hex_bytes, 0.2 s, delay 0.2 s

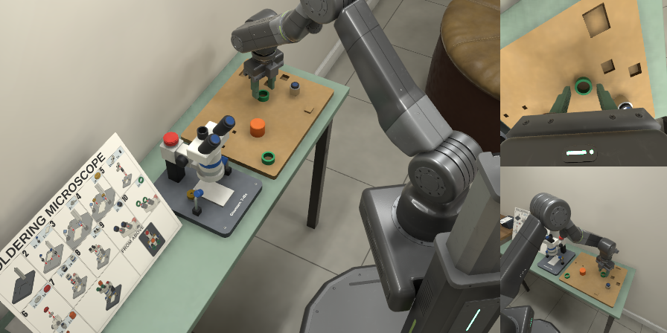R 30 1202 1291, 0 100 1, 76 0 65, 50. Base. Camera 1236, -1 77 64, 100 1 0

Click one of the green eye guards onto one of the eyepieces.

80480884A8008008008C9800800800
